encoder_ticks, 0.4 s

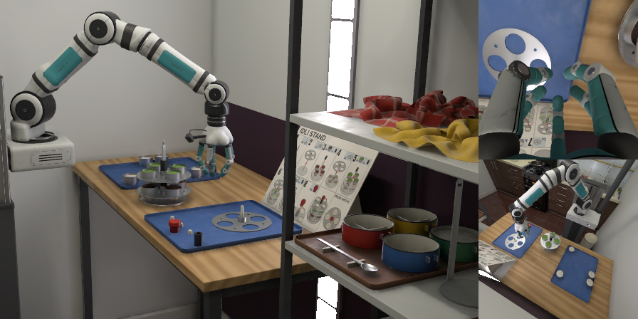R joints 35 37 86 0 57 -77, 558 -341 149, 0 1 -100, 74 67 0, 37, tips 0 -27 146, 26 -8 147, 16 21 147, -16 22 146, -26 -9 147. Torso joints 724. Base. Camera -348 -2233 707, 45 86 -24, 89 -46 2
2442,2468,3030,2052,2696,1173,37,0,-27,146,26,-8,147,16,21,147,-16,22,146,-26,-9,147,724,0,0,2048

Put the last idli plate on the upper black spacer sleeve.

2486,2630,2843,2046,2715,1152,38,0,-26,146,26,-8,147,16,22,147,-16,21,146,-26,-8,147,724,0,0,2048
